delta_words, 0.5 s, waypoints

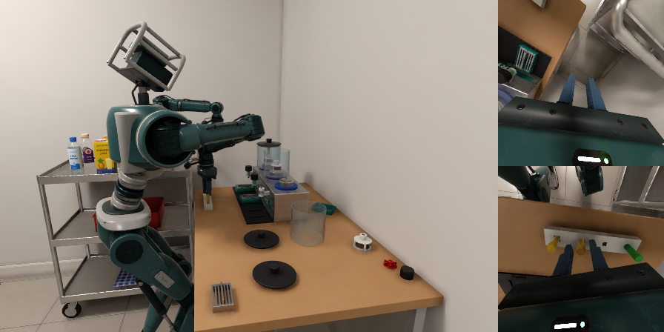R -191 446 1244, 0 100 0, -51 0 86, 31. L -171 292 1551, 0 100 -1, -50 0 87, 22. Base. Camera 504, 0 25 97, 100 0 0

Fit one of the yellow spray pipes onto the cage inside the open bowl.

R away 1 tipaway 0 close 22 L right 0
